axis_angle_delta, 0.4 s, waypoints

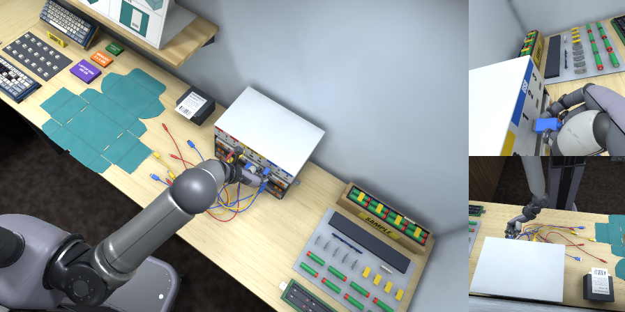R 540 -406 193, 86 -27 -43, -42 -85 -31, 0, tips 3 44 98, 14 62 105, 6 38 52, -8 36 48. Base. Camera 82 -424 1130, 44 12 -89, 36 -93 5

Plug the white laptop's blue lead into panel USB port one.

position: 1.5 0.2 0.0; rotation: 0.20 -0.50 0.84 1.2; thumb: 1.5 2.8 -2.2; index: 1.0 -5.3 -3.3; middle: 0.0 0.0 0.0; ring: 0.0 0.0 -0.1
